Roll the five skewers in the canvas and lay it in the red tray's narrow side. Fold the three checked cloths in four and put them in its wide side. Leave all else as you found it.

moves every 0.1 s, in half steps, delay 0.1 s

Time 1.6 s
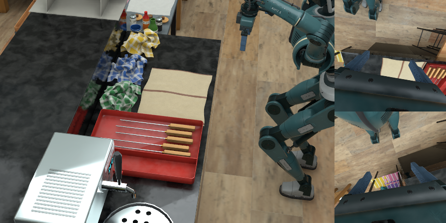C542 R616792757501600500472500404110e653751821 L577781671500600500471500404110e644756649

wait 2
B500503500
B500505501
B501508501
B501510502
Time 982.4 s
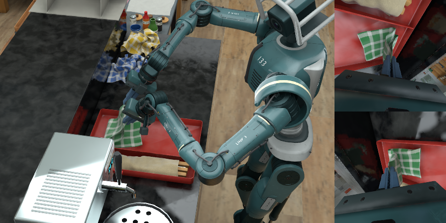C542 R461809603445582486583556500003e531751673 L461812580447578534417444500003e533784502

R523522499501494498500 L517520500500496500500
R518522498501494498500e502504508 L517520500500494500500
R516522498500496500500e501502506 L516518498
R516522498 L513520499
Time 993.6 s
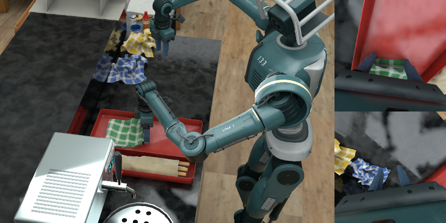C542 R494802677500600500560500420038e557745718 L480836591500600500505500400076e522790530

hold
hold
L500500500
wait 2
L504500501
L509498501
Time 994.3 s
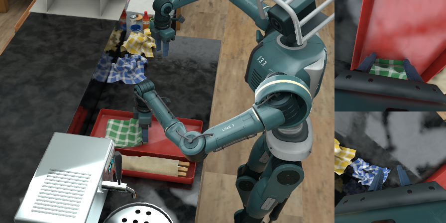C542 R494802677500600500560500420038e557745718 L479836591500600500505500400076e522789531

L510496500
L508494498500502500500
L503492499500512500500
L500488500500522500500
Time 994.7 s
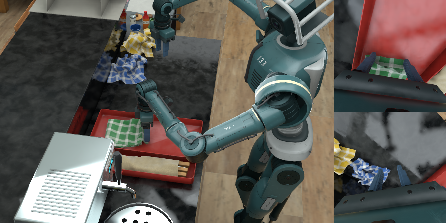C542 R494802677500600500560500420038e557745718 L480836591500600500504500400076e522790530

L497482498500528500500
L495476494500528500500
L495472494500528500500
L493470496500528500500
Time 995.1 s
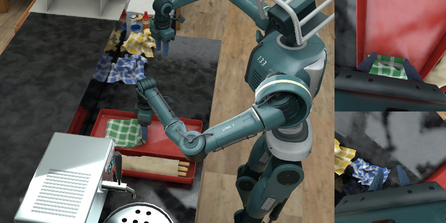C542 R494802677500600500560500420038e557745718 L480832590500600500485500401076e521787529

L492470494500528500500
L490472493498528499500e491476499
L491476496498528499500e491474499
L491476499500528500500e493478500
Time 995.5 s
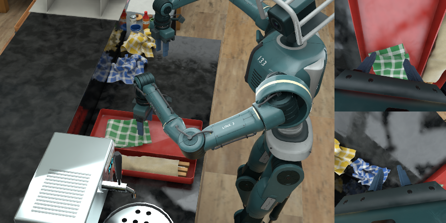C542 R494802677500600500560500420038e557745718 L478825589500600500464500407076e519783528

L490480500500530500500e495486504
L487482501500534500500
L484484502500536500500
L482484502499536502500
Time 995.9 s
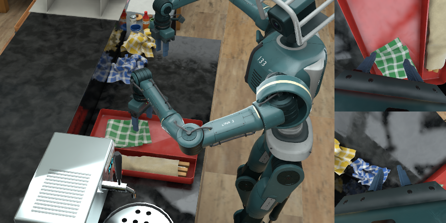C542 R494802677500600500560500420038e557745718 L476821589500600500443500418076e518779529

L481484504499534502500
L479484505500534500500
L478486504500536500500
L476486503500536500500
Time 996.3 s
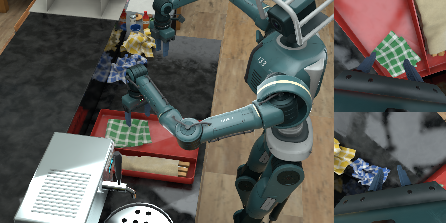C542 R494802677500600500560500420038e557745718 L472817590500600500423500436076e517776532

L479486503500534500500
L481488504499534502500
L481490504499536502500
L482490502500536500500
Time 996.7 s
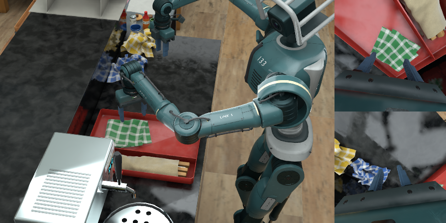C542 R494802677500600500560500420038e557745718 L467814590500600500409500460076e515772535

L484490502500536500500
L489494502499532502500
L493498503499520502500
L497498501
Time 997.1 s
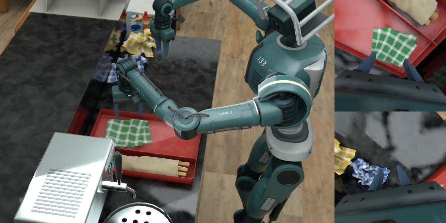C542 R494802677500600500560500420038e557745718 L464812591500600500401500485076e515770538

hold
hold
R496504492500498500500e495494494 L507500504500494500495
R492506483 L513498509500490500500
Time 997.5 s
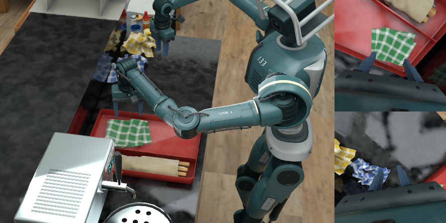C542 R493802677500600500560500420038e557745718 L463812591500600500401500488076e515770538

R488508475500496500500 L517498511501488498500
R485512468500496500500 L521496512501488498495
R483514464500496500500 L524496514500488500500
R483514462500496500500 L526496518500488500495e500500500
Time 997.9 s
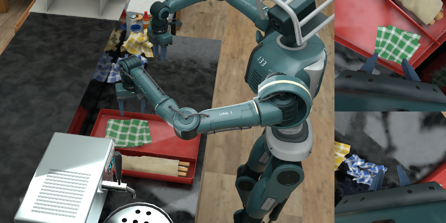C542 R491804671500600500562500422038e553745715 L467811594500600500402500479066e515770538

R481514460500496500500 L526496518500488500500e500498500
R483514462500496500500 L526496518500488500495e500498500
R483514464500496500500 L525498517501490498500e499504504
R485512468499496502500 L523496516501490498495
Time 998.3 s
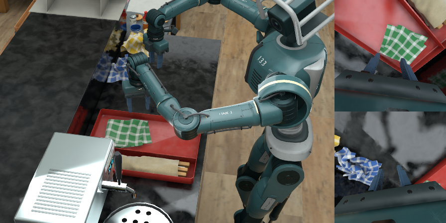C542 R487808662501600500565500424038e547746709 L473810598500600500405500470056e515770538

R486510474499496502500 L519496511500488500500
R490506479500496500500 L513496509500488500495
R495504489 L507500504
L503500502500498500495
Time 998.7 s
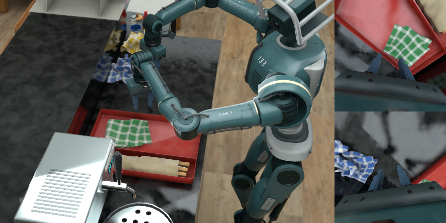C542 R485809657500600500567500426038e544748704 L477810600500600500407500462046e515771538

R500500500 L500500500
L498500499500500500497
hold
L500500500 B500497500
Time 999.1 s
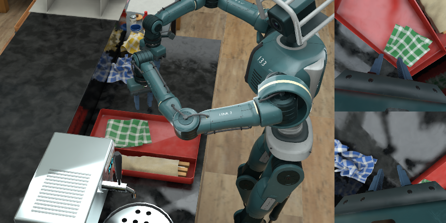C542 R485810657500600500567500426038e543748704 L477810600500600500407500462038e515772538

B500493500
B500488500
B500483500
B500478499
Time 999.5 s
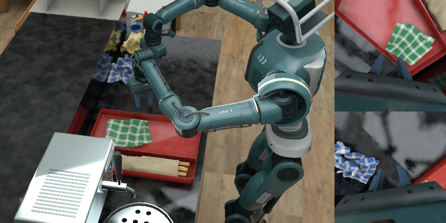C542 R485809660500600500567500426038e544748706 L477810604500600500407500462038e515772541

B500475499
B500472500
B500469500
B500466499
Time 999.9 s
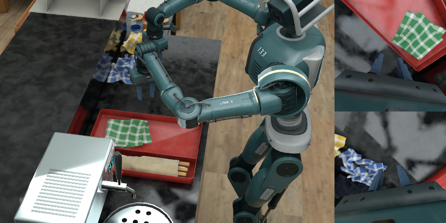C542 R487809672500600500567500426038e546748717 L479810616500600500407500462038e517772552

B500465499
B500464499
R500500500 B501463500
B501464500
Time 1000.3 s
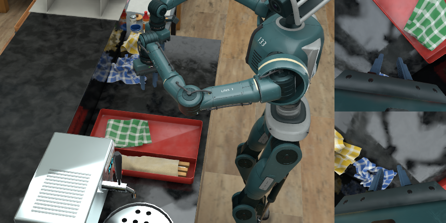C542 R489810688500600500567500425038e548748733 L481810632500600500407500462038e519772567

B500465499
B500467499
B500470499
B500473500
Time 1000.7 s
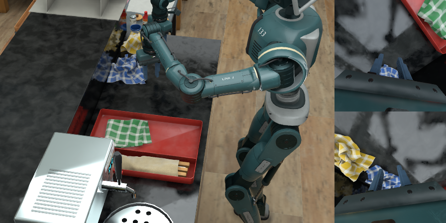C542 R491809704500600500566500425038e550748748 L483810647500600500407500463038e521772583

B500476500
B500480500
B500485499
B500490500
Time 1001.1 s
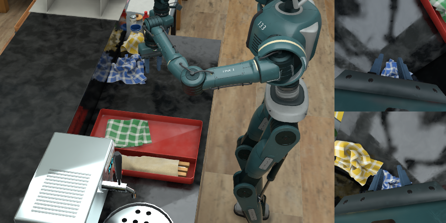C542 R493810714500600500566500425038e552748759 L484810657500600500407500463038e522772594

B500495500
hold
hold
R495502489500502500496 L496500492500496500500
